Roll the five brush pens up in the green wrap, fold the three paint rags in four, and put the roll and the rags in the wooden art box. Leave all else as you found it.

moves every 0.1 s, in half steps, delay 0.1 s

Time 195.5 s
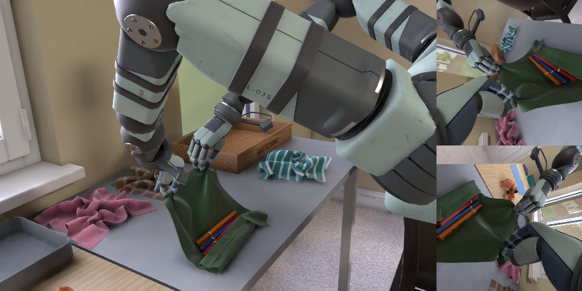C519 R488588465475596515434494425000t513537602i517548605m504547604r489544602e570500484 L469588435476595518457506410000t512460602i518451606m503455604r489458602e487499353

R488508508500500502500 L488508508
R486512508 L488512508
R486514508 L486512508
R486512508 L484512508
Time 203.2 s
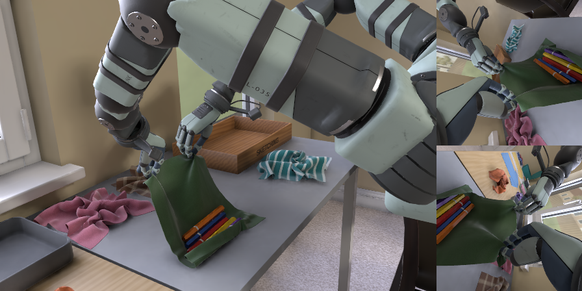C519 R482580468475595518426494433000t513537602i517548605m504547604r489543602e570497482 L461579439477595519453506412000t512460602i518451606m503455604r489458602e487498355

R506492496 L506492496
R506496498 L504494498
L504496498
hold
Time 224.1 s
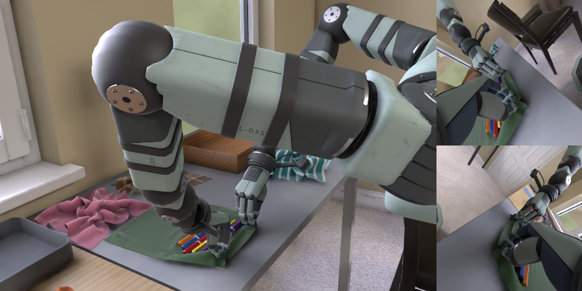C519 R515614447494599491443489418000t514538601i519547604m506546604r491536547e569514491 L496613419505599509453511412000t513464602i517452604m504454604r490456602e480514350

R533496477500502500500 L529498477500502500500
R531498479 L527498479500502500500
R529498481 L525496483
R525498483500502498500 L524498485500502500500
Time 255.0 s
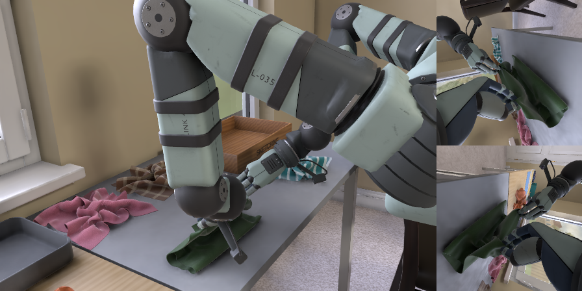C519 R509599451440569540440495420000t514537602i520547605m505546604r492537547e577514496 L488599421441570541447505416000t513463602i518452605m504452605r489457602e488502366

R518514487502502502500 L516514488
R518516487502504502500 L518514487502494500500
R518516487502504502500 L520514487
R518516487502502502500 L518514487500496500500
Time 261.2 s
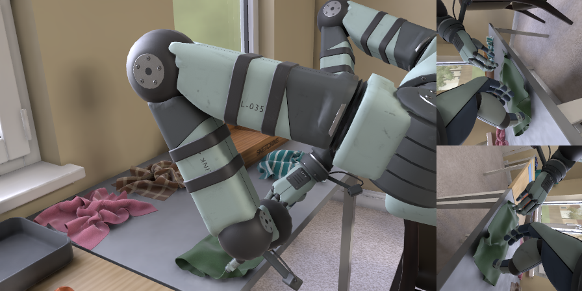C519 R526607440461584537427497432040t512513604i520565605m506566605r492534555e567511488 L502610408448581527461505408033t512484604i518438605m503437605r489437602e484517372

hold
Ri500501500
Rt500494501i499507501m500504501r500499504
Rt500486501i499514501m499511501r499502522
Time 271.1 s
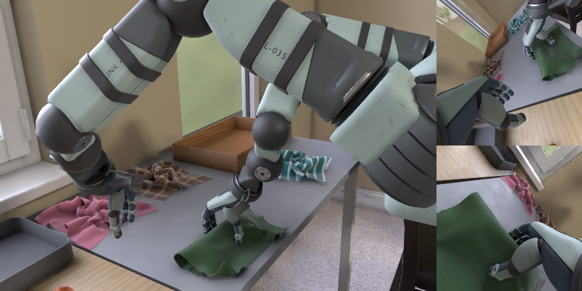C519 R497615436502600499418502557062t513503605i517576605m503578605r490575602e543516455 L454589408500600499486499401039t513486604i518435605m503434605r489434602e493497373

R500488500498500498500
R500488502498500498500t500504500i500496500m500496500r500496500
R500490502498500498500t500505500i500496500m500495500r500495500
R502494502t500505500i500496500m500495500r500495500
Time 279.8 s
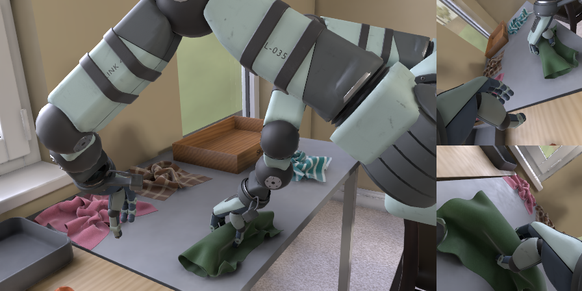C519 R500617434499600501418499557025t513522604i518559605m503561605r490556602e542518453 L454589408500600500486499401039t513486604i518435605m503434605r489434602e493497373

Rt500503500i500498500m500499500
Rt500507499i500496499m500498500
Rt501510498i500494499m500497499
hold
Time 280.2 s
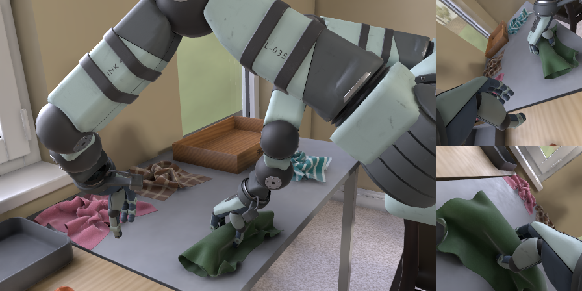C519 R500617433499600501418499557024t513523604i518559605m503560605r490556602e542518452 L454589408500600500486499401039t513486604i518435605m503434605r489434602e493497373

R502500500t501507498i500495499m500498499r500498500
Rm500498500
Rt500506499
hold
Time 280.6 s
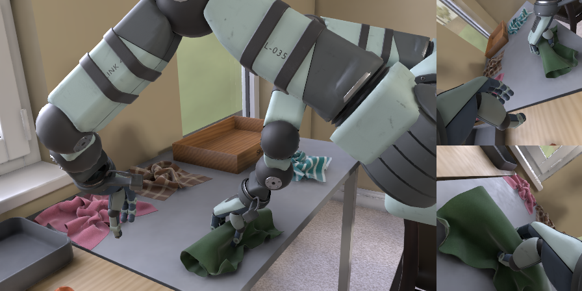C519 R500617433499600501418499557017t513527603i518557605m503557604r489555603e542518452 L454589408500600500486499401039t513486604i518435605m503434605r489434602e493497373

Ri499495499
Rt501507498i499494499m500499500r500497499
hold
hold
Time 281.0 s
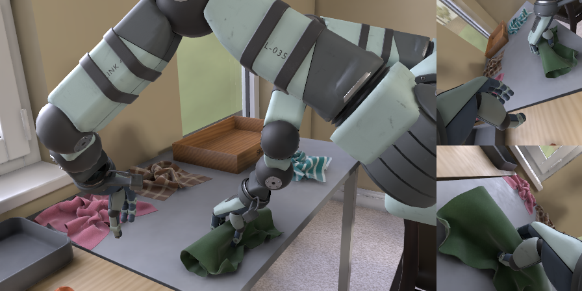C519 R500617433499600501418499557017t513527603i517556605m503556604r489555602e542518452 L454589408500600500486499401039t513486604i518435605m503434605r489434602e493497373

R502496500m500498500r500498500
R502492500498500500500
R500488502498500498500
R498486502498500498500t500508498
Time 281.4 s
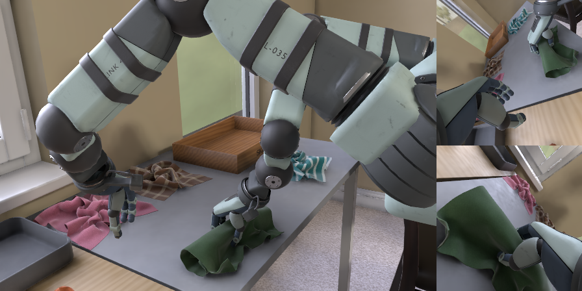C519 R500617433499600500418499557016t513527603i517556605m503556605r489554603e542517453 L454589408500600500486499401039t513486604i518435605m503434605r489434602e493497373

R498484502498500498500
R498482504498500496500
R496482504496500496500i500494499r500498500
R494482506494500494500
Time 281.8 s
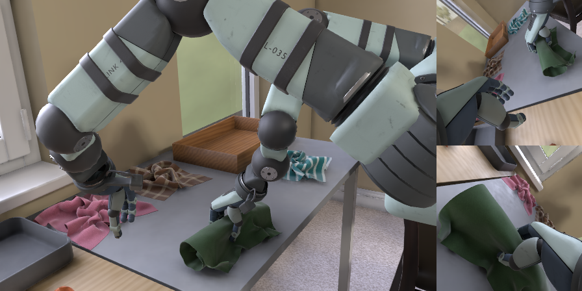C519 R500614434502600499418502557016t513527604i517556605m503555605r489553603e544515454 L454589408500600500486499401039t513486604i518435605m503434605r489434602e493497373

R490482510494500490500
R486482512492500488500t501509498
R482480515490500488500
R481480517490500486500
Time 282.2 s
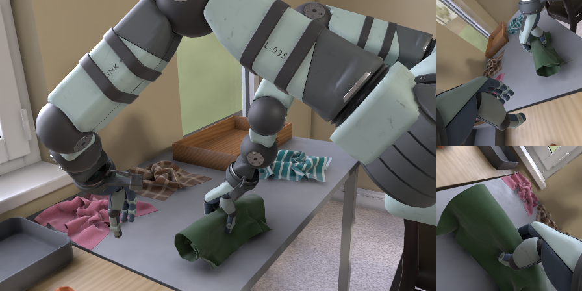C519 R497610435509599494418511557016t513527604i517556605m503555605r489553603e546512458 L454589408500600500486499401039t513486604i518435605m503434605r489434602e493497373

R481480517490500484500t500510497i500493498m500498499r500498499
R481482517490500484500t500509497
R482484515490500486500
R484488512490500488500i500494499m500498500
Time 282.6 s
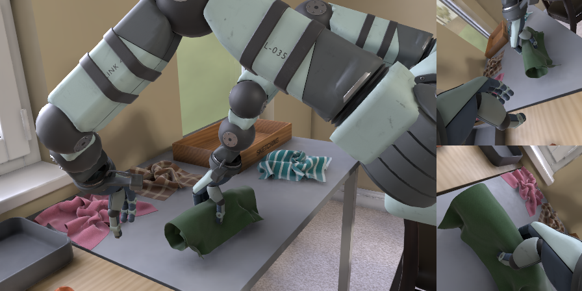C519 R493606439520597486420525555016t513527604i517555605m503555604r489552603e547511461 L454589408500600499486499401039t513486604i518435605m503434605r489434602e493497373

R488490510494500490500
R492492508496500494500i500494499
R498494504r501498500
Rt500508498
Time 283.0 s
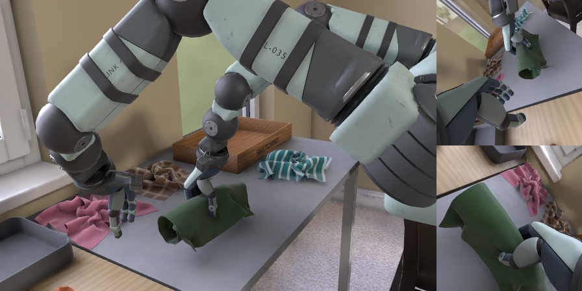C519 R490604441528594481423534554015t513527604i517555605m503555605r489552602e547512461 L454589408500600500486499401039t513486604i518435605m503434605r489434602e493497373

R504496500500500500500
Rt500507499i500495499
R502498500i500496499m500499500r500498499
Rt500506499
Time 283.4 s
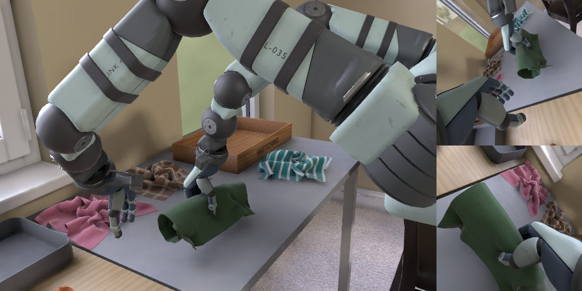C519 R490604441528594480423534554015t513527604i518554605m503554605r490552603e547512461 L454589408500600500486499401039t513486604i518435605m503434605r489434602e493497373

Rt500505499r500497499
Rt500504499i500497500
Rt500503499i500498500
Rt500502499r500498500
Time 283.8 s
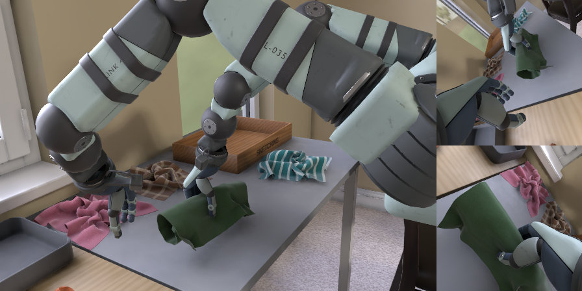C519 R490604441528594480423534554015t513527605i518554605m503554605r490550602e547512461 L454589408500600500486499401039t513486604i518435605m503434605r489434602e493497373

hold
hold
Rt500502500
hold
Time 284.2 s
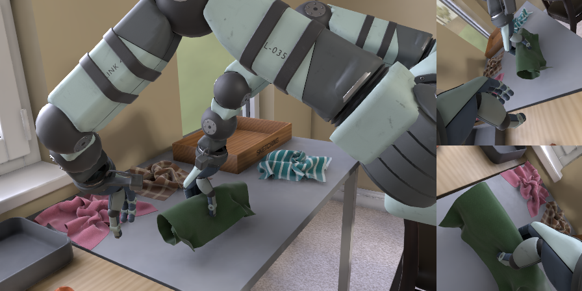C519 R490604441528594480423534554015t513526604i518554605m503553605r490550602e547512461 L454589408500600500486499401039t513486604i518435605m503434605r489434602e493497373

Ri500499500
hold
hold
hold
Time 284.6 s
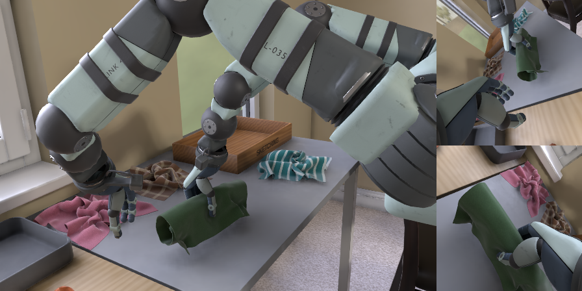C519 R490604441528594480423534554015t513526605i518554606m503553605r490549602e547512461 L454589408500600500486499401039t513486604i518435605m503434605r489434602e493497373

hold
hold
hold
hold
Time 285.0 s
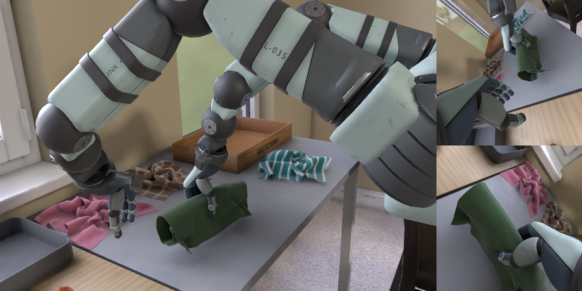C519 R490604441528594480423534554015t513526605i518554606m503553605r490549602e547512461 L454589408500600500486499401039t513486604i518435605m503434605r489434602e493497373

hold
hold
hold
hold
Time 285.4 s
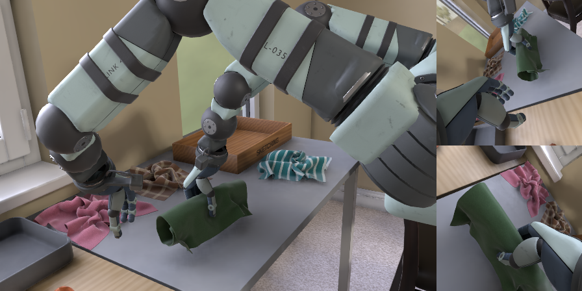C519 R490604441528594480423534554015t513526605i518554606m503553605r490549602e547512461 L454589408500600500486499401039t513486604i518435605m503434605r489434602e493497373

hold
hold
hold
hold
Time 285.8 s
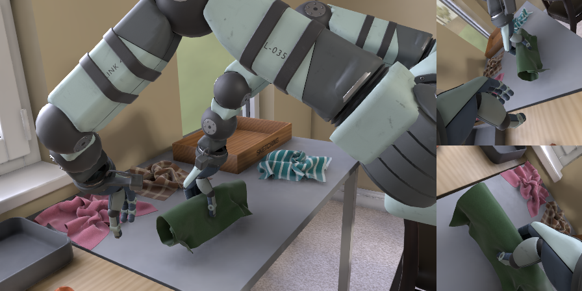C519 R490604441528594480423534554015t513526605i518554606m503553605r490549602e547512461 L454589408500600500486499401039t513486604i518435605m503434605r489434602e493497373

hold
hold
hold
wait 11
R500498502502500504500
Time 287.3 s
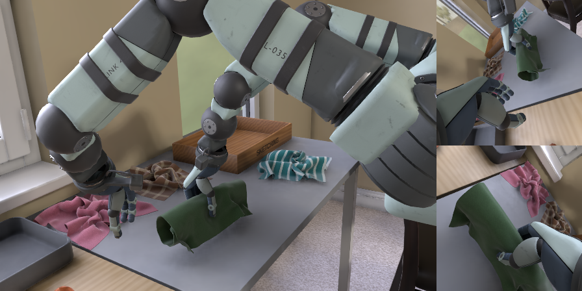C519 R490604441528594480423534554015t513526605i518554606m503553605r490549602e547512461 L454589408500600500486499401039t513486604i518435605m503434605r489434602e493497373

R498496504506500510500t500501500r500500499
R498494504510500514500r500502500
R496494504513500518500i500498500m500499501r500503500
R494494506515500522500
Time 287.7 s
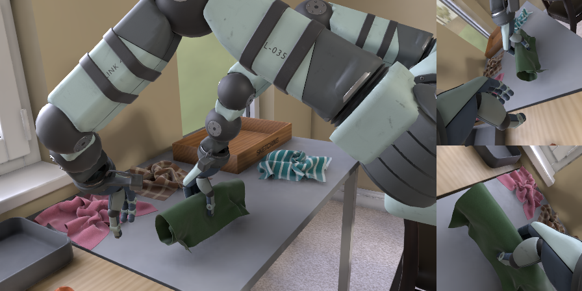C519 R488603442520597486420525555015t513526605i518554606m503553605r490551602e547511461 L454589408500600499486499401039t513486604i518435605m503434605r489434602e493497373

R492494508517500523500i500497499m500499500
R492494508519500523500t500504499r500498500
R492496508519500523500t500509498i500495499m500498499r500494500
R492496508519500525500t500510497i500494499m500498499
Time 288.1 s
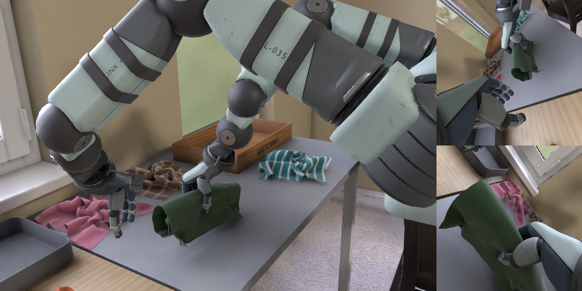C519 R485603444503600498418504557013t513526605i518552605m503552605r490552603e547509459 L454589408500600500486499401039t513486604i518435605m503434605r489434602e493497373

R492496508517500525500t501512496i500493498m500497499e490512486
R492496508517500523500t501512496
R492498506517500523500i499493498
R492500508517500523500e486528486
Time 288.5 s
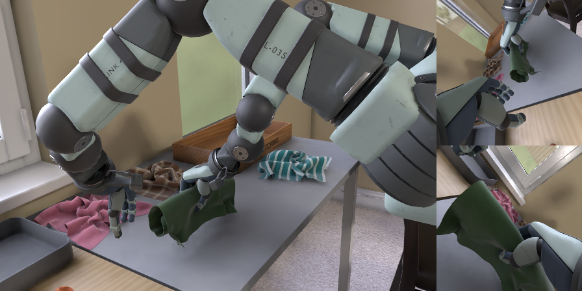C519 R482602446485598511419481556008t513530604i518551605m503550604r489549603e545511455 L454589408500600499486499401039t513486604i518435605m503434605r489434602e493497373

R492502508517500523500e486540496
R490504508517500523500e486548500
R490504510519500525500e486550494
R490506508519500525500e483550481
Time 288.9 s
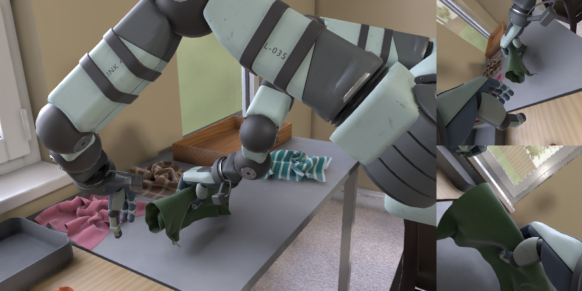C519 R479603448467592523425460552006t513532603i517550605m503549604r489548603e542518454 L454589408500600499486499401039t513486604i518435605m503434605r489434602e493497373

R490506508517500523500
R492506506515500522500
R494506506515500520500e492548486
R496504506510500514500
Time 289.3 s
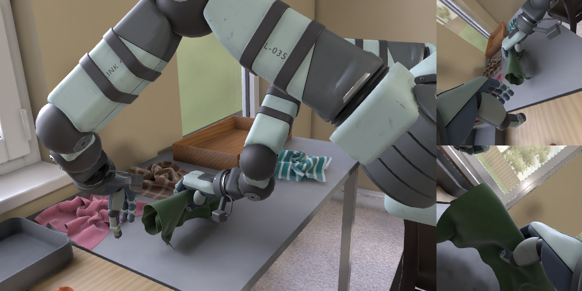C519 R476604450452581533433442546005t513532603i517550605m503549604r489548603e539528449 L454589408500600500486499401039t513486604i518435605m503434605r489434602e493497373

R498502504506500510500e496530502
R502500502504500506500
hold
hold
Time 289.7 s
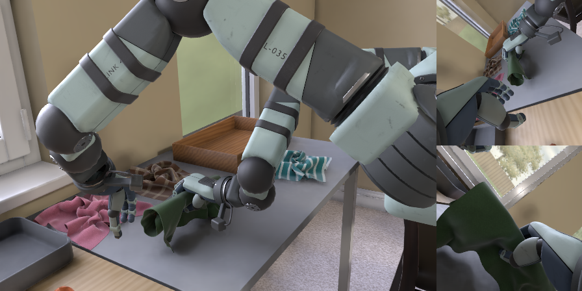C519 R475605451447577537437436544005t513533603i517550605m503549604r489548603e539534449 L454589408500600499486499401039t513486604i518435605m503434605r489434602e493497373

hold
hold
R502498500
hold
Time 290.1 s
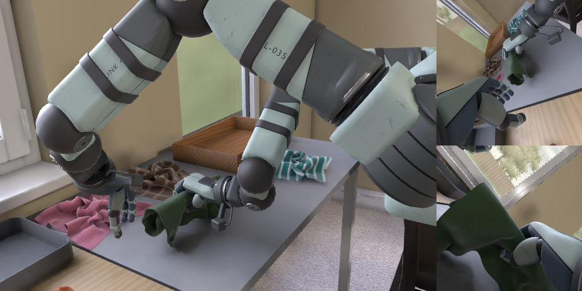C519 R475605451447577536437436544004t514533603i517549605m503549604r489548603e539534449 L454589408500600500486499401039t513486604i518435605m503434605r489434602e493497373

R504498500t500506498
hold
hold
hold
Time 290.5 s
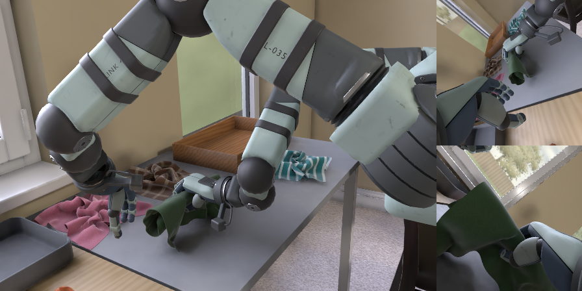C519 R475605451447577536437436544003t513533603i517549605m503549604r489548603e539534449 L454589408500600500486499401039t513486604i518435605m503434605r489434602e493497373

hold
hold
hold
hold
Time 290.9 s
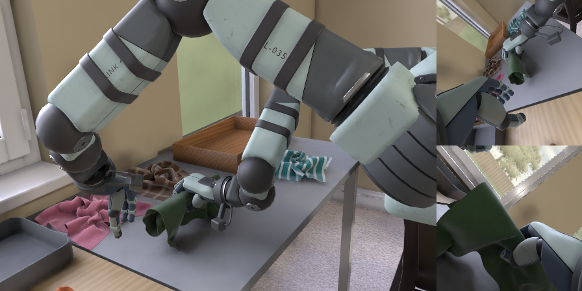C519 R475605451447577536437436544003t513533603i517549605m503549604r489548603e539534449 L454589408500600500486499401039t513486604i518435605m503434605r489434602e493497373

hold
hold
hold
hold
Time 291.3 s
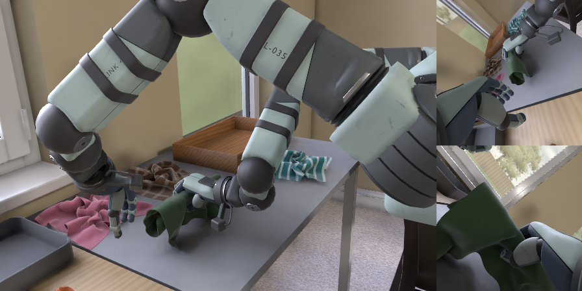C519 R475605451447577536437436544004t513533603i517549605m503549604r489548603e539534449 L454589408500600500486499401039t513486604i518435605m503434605r489434602e493497373

hold
hold
hold
hold
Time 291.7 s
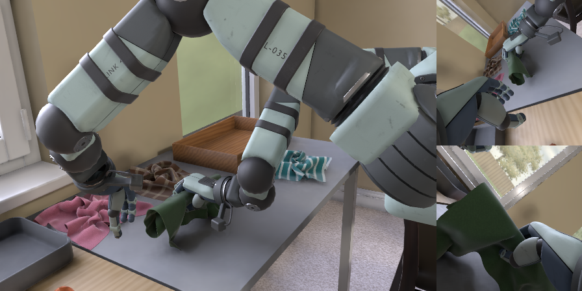C519 R475605451447577536437436544004t513533603i517549605m503549604r489548603e539534449 L454589408500600500486499401039t513486604i518435605m503434605r489434602e493497373

hold
hold
hold
hold
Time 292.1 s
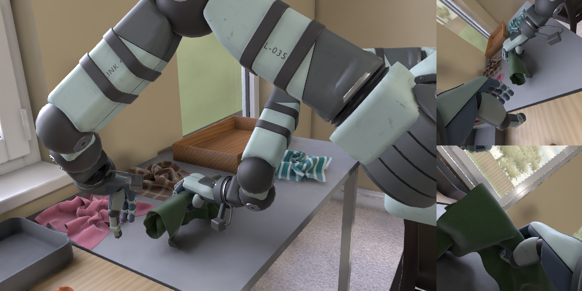C519 R475605451447577536437436544004t513533603i517549605m503549604r489548603e539534449 L454589408500600500486499401039t513486604i518435605m503434605r489434602e493497373

hold
hold
hold
hold
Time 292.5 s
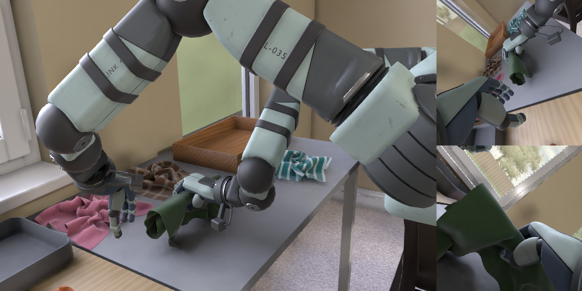C519 R475605451447577537437436544004t513533603i517549605m503549604r489548603e539534449 L454589408500600500486499401039t513486604i518435605m503434605r489434602e493497373

hold
Re507518530
Re516536554
R504500502r500498499e518542555
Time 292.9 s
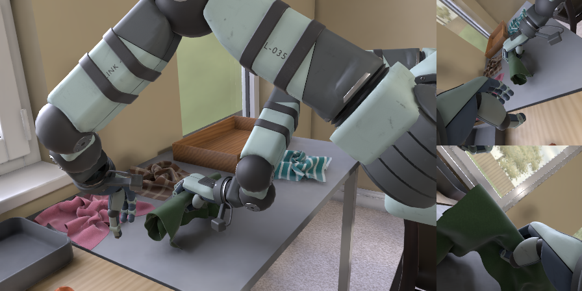C519 R474605451447577536437436544003t513533603i517549605m503549604r489547603e539536451 L454589408500600500486500401039t513486604i518435605m503434605r489434602e493497373

R506500502e522540549
Re523536547
R506498498500500500500e523532543
Re521524537
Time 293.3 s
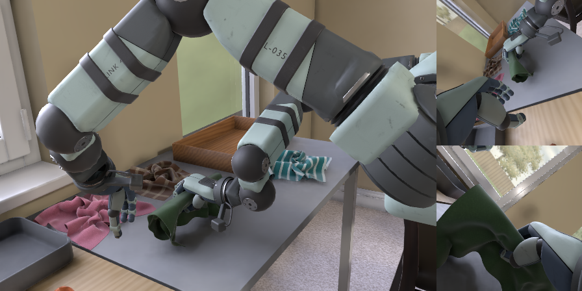C519 R474605451447577537437436544003t513533603i517548605m503549604r489547602e544545463 L454589408500600500486499401039t513486604i518435605m503434605r489434602e493497373

R504498500e523512533
R504498500e521504529
R504498500500500500500i500497499e517502525
Re515502522
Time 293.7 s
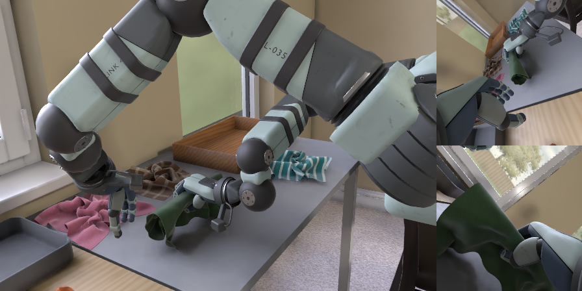C519 R474605451447577537437436544003t513533603i517548605m503549604r489547602e548550471 L454589408500600500486499401039t513486604i518435605m503434605r489434602e493497373

R504498500e513498520
Re513496520
Ri500496499
Re508496514
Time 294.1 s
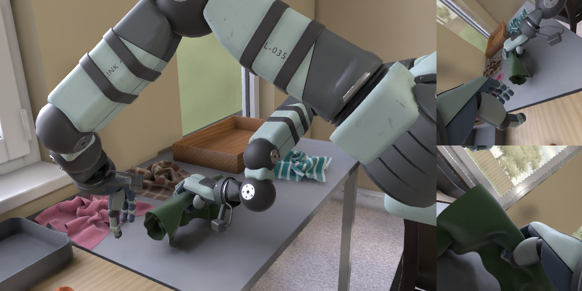C519 R475605451447577537437436544003t513533603i517549605m503549604r489547602e552551475 L454589408500600500486499401039t513486604i518435605m503434605r489434602e493497373

R504500498
R508502498
R512504494500498502500
R516508492500496502500
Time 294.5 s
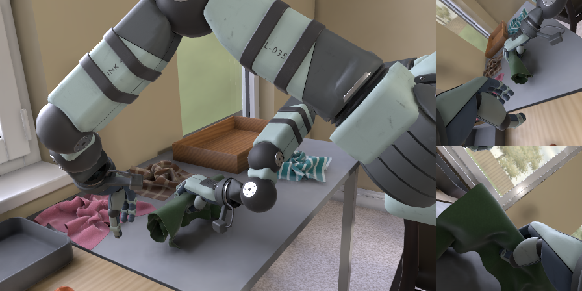C519 R475606451447577537437436543003t513533603i518549605m503549604r489547602e553551477 L454589408500600499486499401039t513486604i518435605m503434605r489434602e493497373

R518510489502496502500
R518510489502496502500
R520510487500496502500
R520510487500496500500
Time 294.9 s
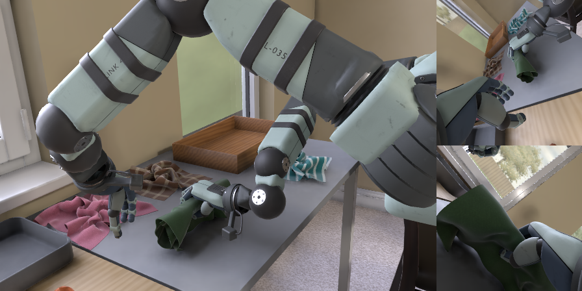C519 R479608449445575536437434541003t513533603i518549605m503549604r489547602e552550477 L454589408500600500486499401039t513486604i518435605m503434605r489434602e493497373

R520508487500496500500
R522508487500496500500
R522508487500496500500
R522506487500496500500
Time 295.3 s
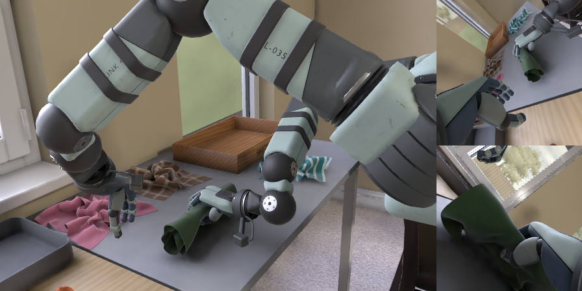C519 R483611445444575534435434539003t513533603i518549605m503549604r489547602e552550476 L454589408500600499486499401039t513486604i518435605m503434605r489434602e493497373

R520504485
R520504487
R522504487e500502500
R522504487
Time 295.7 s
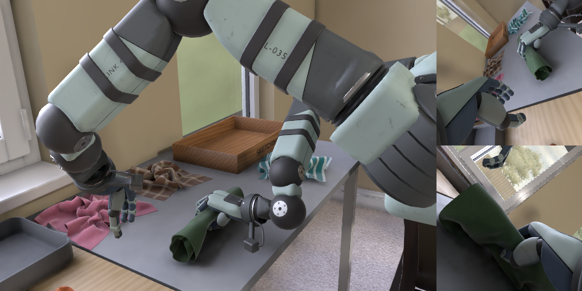C519 R487612443443576533435434538003t513533603i518549605m503549604r489547602e552552476 L454589408500600500486499401039t513486604i518435605m503434605r489434602e493497373

R518502487
R514502492
R510500494
hold
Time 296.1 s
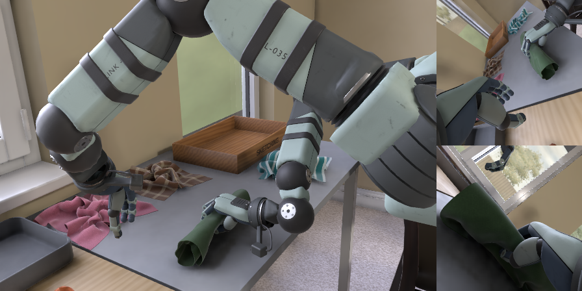C519 R490613441443575533435434538003t513533603i518549605m503549604r489547602e552552476 L454589408500600500486499401039t513486604i518435605m503434605r489434602e493497373

R504498500
hold
hold
hold
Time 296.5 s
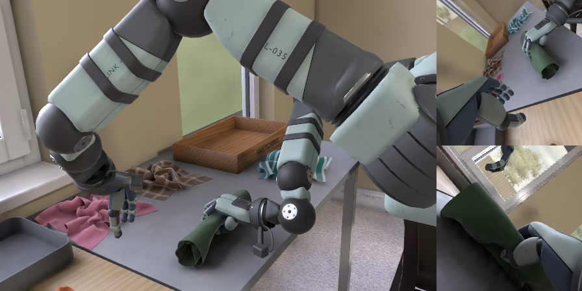C519 R490613440443575533435434538003t513533603i518549605m503549604r489547602e552553476 L454589408500600500486499401039t513486604i518435605m503434605r489434602e493497373

hold
hold
hold
hold
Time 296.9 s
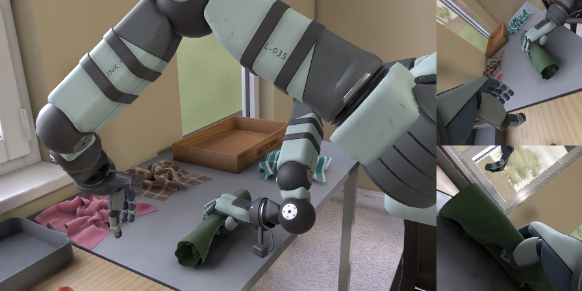C519 R490613440443575533435434538003t513533603i518549605m503549604r489547602e552553476 L454589408500600499486499401039t513486604i518435605m503434605r489434602e493497373

hold
hold
hold
hold
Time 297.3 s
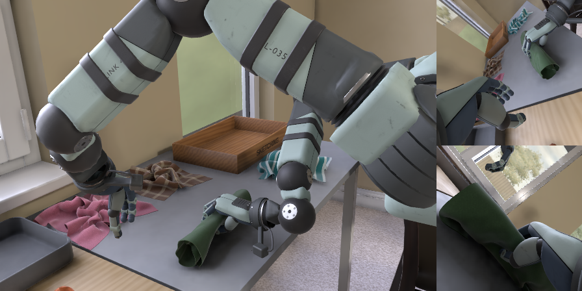C519 R490613440443575533435434538003t513533603i518549605m503549604r489547602e552553476 L454589408500600500486499401039t513486604i518435605m503434605r489434602e493497373

hold
hold
hold
hold
